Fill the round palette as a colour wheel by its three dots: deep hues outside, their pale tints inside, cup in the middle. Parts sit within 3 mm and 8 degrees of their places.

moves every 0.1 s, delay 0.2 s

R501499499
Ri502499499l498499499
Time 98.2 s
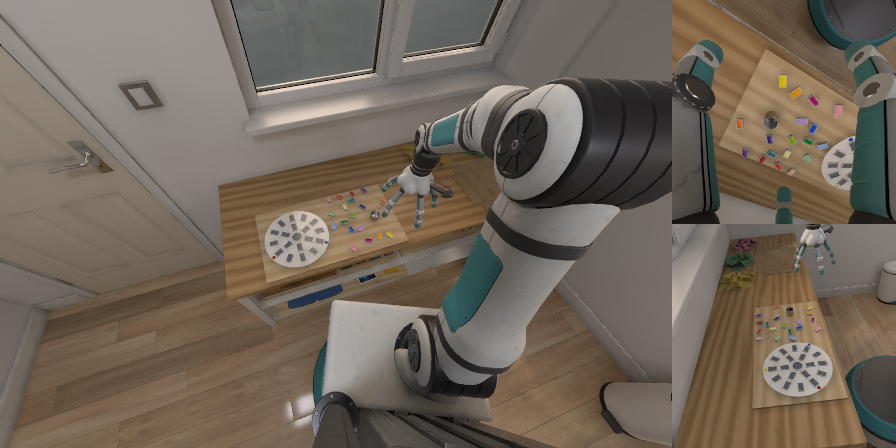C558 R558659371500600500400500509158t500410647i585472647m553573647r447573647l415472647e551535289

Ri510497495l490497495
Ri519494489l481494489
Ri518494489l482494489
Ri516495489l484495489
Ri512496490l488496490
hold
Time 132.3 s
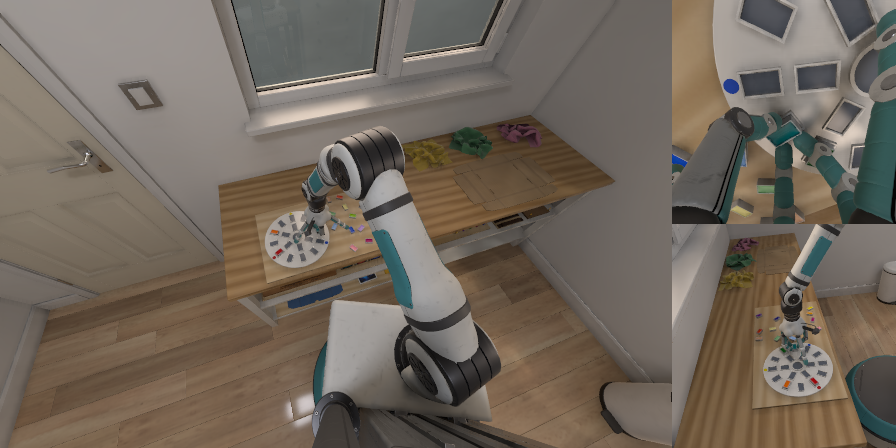C558 R482713379500600500470500595020t500483648i605466635m510515647r489515647l392465633e513571323

Rt500499500m501501500r499501500
Rt500497500m502503500r498503500
Rt500495500i502499499m503504500r497504500l499499499
R501497500t500496499i504498497m502502500r498502500l497499497
R501491499i505498496
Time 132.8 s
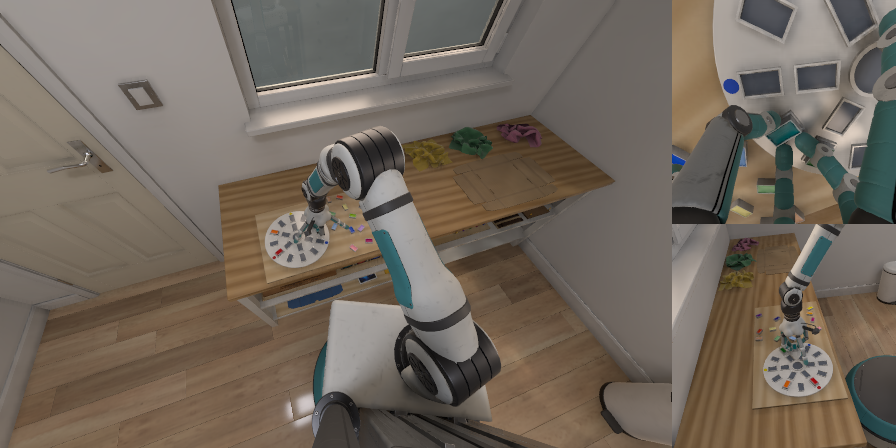C558 R482713379500600500470500595025t500480648i606466634m511517647r488517647l392465633e513571323

R502486500500501501500r500499500l497499497
R509483503500505500500i503499497l496499496
R518483508500509500500l496499496
R528489514500512500500
R537496519500514500500l498499498
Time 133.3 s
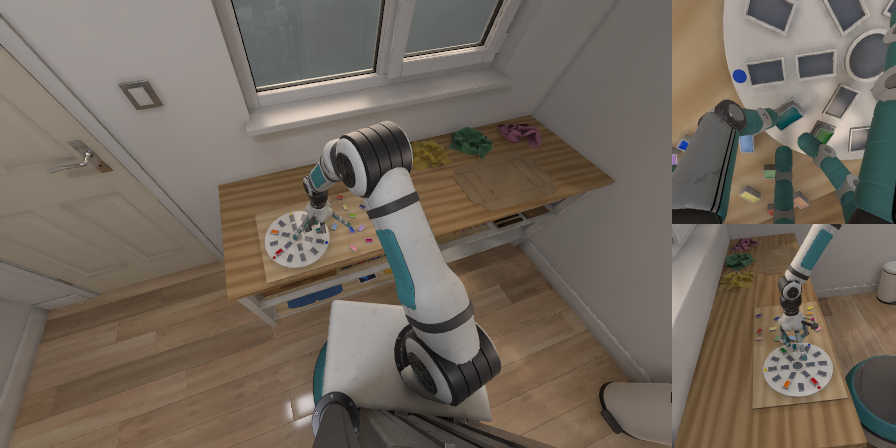C558 R484708380500600500473500596030t500477647i611464630m513518647r486518647l391465633e515568321

R543499523500515500500
R545500524500515500500
R544504523500515500500l496499496
R540509520500514500500
R531512516501512499500
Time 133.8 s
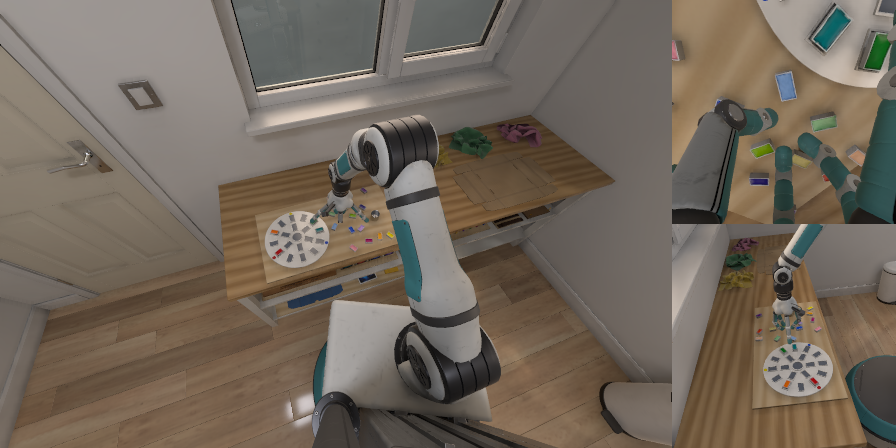C558 R506706392500600500502500600029t500477647i612463629m513518647r486518647l391465633e525567326

R521511510501510499500l498499498
R511505505500506500500
hold
R501499499l496499496
hold
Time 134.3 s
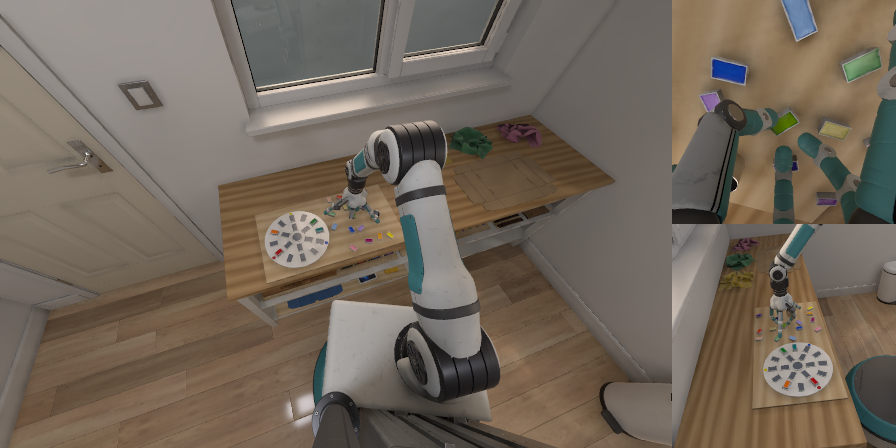C558 R518711399500600499520501598029t500477647i612463629m513518647r486518647l391465633e532573331

R500500499
R500505500l498499498
R501511499501501500500
R501511499
R501507499500501500500l496499496
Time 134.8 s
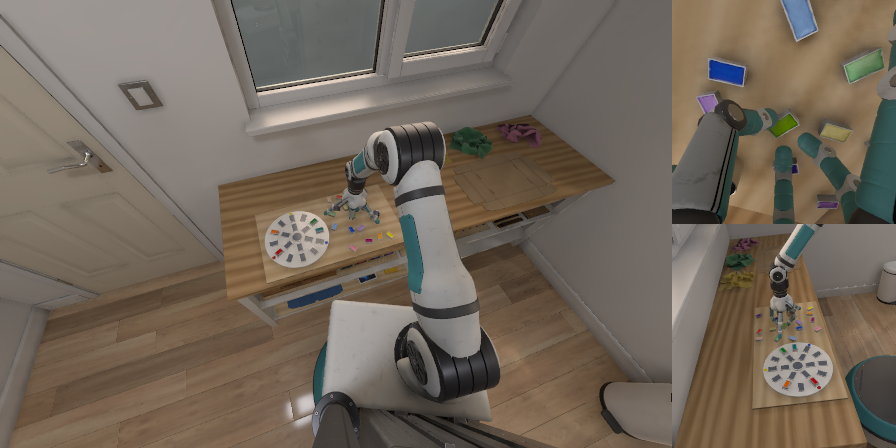C558 R518713399500600500520500598029t500477647i613463629m513518647r486518647l391465633e532574332

R501503499
hold
Rl498499498
hold
Rt500502500m499497500r502498500l496499496
Rt500505500m497495500r504496500l496499496
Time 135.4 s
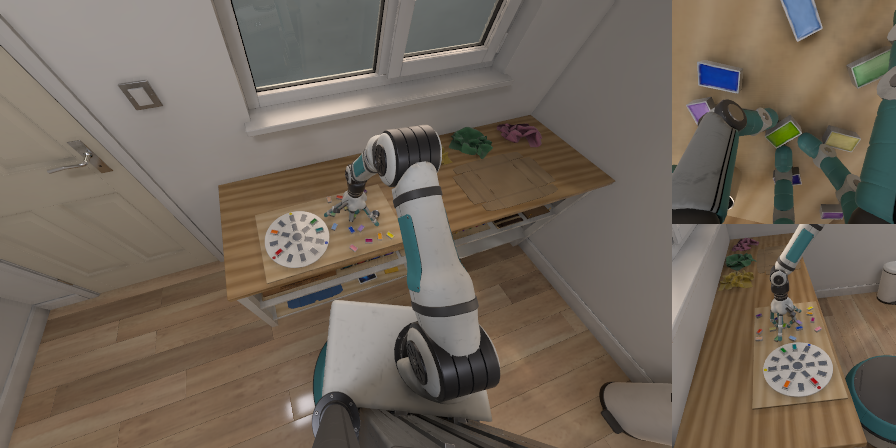C558 R518716399500600500521500598029t500477647i613463629m513518647r486518647l391465633e532576333

Rt500505500r504496500
Rt500505500m496495500r504495500
Rm498498499r501498499
Rt500502498i498501502m498498498r501498498l498499498
R501498499t500502498i497501503m499498498l499499499
R500493499i496501504
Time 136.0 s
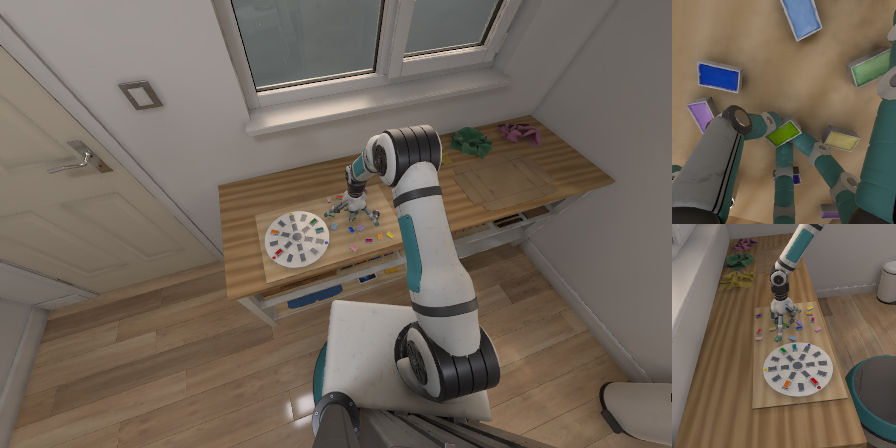C558 R518716399500600500521500598019t500482647i613463629m510514648r490514648l391465633e532576333

R500486499500501500500i496502504m500498499r500499500l500500499
R497481499500505500500i496501503
R492479499500510500500i498501501
R487481498500514500500i499500501l498500499
R483486497500517500500i499500501
